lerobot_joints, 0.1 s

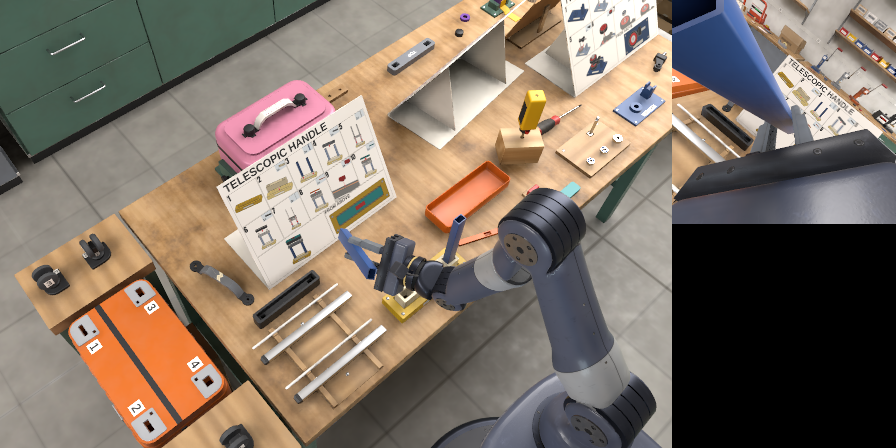R joints -3 44 114 -18 -59 -43, 599 88 1066, 93 32 -17, 33 -57 76, 23. Torso joints 587. Base. Camera 109 549 2189, 42 -35 -84, -65 -76 0
{"j1.pos": -3.0, "j2.pos": 43.6, "j3.pos": 113.9, "j4.pos": -18.1, "j5.pos": -58.8, "j6.pos": -43.2, "grip.pos": 21, "t1.pos": 587.4, "forward.pos": 0.0, "left.pos": 0.0, "turn_left.pos": 0.0}

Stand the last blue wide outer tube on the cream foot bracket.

{"j1.pos": -2.4, "j2.pos": 41.6, "j3.pos": 116.8, "j4.pos": -12.4, "j5.pos": -53.3, "j6.pos": -35.2, "grip.pos": 0, "t1.pos": 587.5, "forward.pos": -0.2, "left.pos": 0.1, "turn_left.pos": 0.0}
